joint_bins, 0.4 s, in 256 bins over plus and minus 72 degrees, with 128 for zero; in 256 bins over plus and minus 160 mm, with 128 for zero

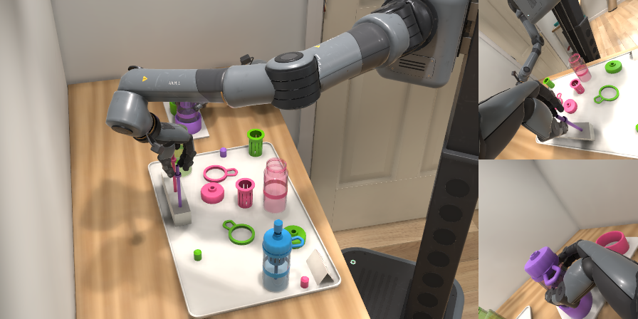R joints 12 -4 -30 77 25 -11 58, 619 110 89, 25 93 -26, 97 -26 0, 50, tips 17 13 124, 27 80 125, 6 80 125, -14 43 57. L joints 58 82 -72 75 133 -89 -115, 485 448 166, 0 -1 -100, 40 92 -1, 20, tips 17 -28 124, 25 -65 125, 6 -65 125, -13 -40 67. Torso joints 771. Camera -85 1511 1183, 28 -72 -64, -93 -37 0

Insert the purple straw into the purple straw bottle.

128 128 128 128 128 128 128 95 128 128 128 128 128 128 128 128 128 128 128 128 128 128 128 128 128 128 128 26 128 124 128 128 132 128 128 132 128 128 128 128 128
